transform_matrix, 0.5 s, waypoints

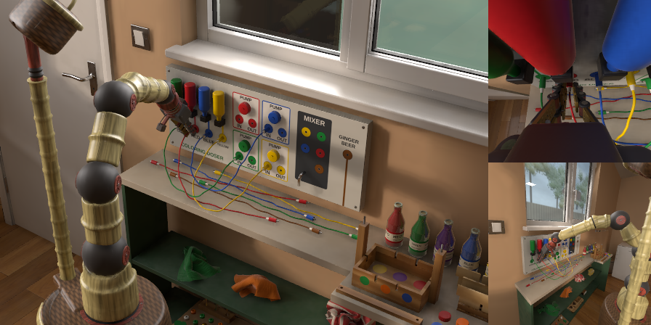R 565 483 165, 52 32 -80, 40 -91 -10, 12. Base. Camera -513 -1530 1346, 47 73 -50, 84 -54 0
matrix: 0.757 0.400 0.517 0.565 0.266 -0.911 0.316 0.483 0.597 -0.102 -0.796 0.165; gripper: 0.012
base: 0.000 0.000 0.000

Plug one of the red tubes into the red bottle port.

matrix: 0.748 0.401 0.528 0.566 0.246 -0.908 0.340 0.483 0.616 -0.124 -0.778 0.165; gripper: 0.006
base: 0.000 0.000 -0.001
